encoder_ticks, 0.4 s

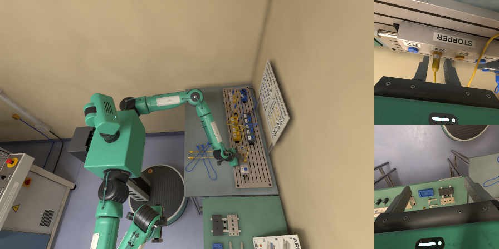R joints 98 90 -62 139 119 -112 54, 298 -387 372, 0 0 -100, 0 100 0, 110. L joints 92 8 -124 80 41 -55 105, 756 10 78, 73 3 -68, -3 100 1, 31. Torso joints 709. Base. Camera 527 -484 1298, -10 55 -83, 99 0 -12
3159,3077,1347,3630,3397,769,2668,110,3093,2141,634,2960,2510,1421,3241,31,709,0,0,2048

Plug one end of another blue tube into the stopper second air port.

3160,3076,1348,3629,3399,767,2669,110,3145,2159,639,3045,2547,1385,3250,32,708,0,0,2048
